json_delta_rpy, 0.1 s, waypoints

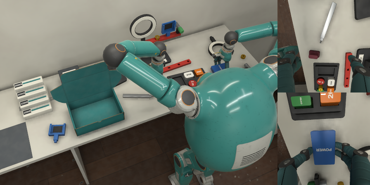R 341 -233 47, -1 1 -100, 100 -9 -1, 53, tips 0 -35 145, 12 35 146, -12 35 146. L 343 197 136, 1 0 -100, 99 -11 1, 126, tips 0 75 145, 12 -74 147, -12 -74 146. Base. Camera -480 643 1307, 54 -23 -81, -39 -92 0

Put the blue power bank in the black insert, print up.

{"right": {"position": {"x": 3.0, "y": 37.3, "z": 37.7}, "rotation": {"roll": -0.1, "pitch": 0.0, "yaw": 16.9}, "grip": 0.30, "thumb": {"thumb_x": 0.0, "thumb_y": 16.7, "thumb_z": -3.8}, "index": {"index_x": 0.0, "index_y": -12.7, "index_z": -2.0}, "middle": {"middle_x": 0.0, "middle_y": -14.7, "middle_z": -2.9}}, "left": {"position": {"x": 0.1, "y": 0.2, "z": 0.0}, "rotation": {"roll": 0.1, "pitch": 0.0, "yaw": -0.3}, "thumb": {"thumb_x": 0.0, "thumb_y": -0.1, "thumb_z": 0.5}, "index": {"index_x": 0.0, "index_y": 0.6, "index_z": -0.1}, "middle": {"middle_x": 0.0, "middle_y": 0.3, "middle_z": 0.6}}, "base": {"forward": 0.2, "left": 0.2, "turn_left": 0.0}}
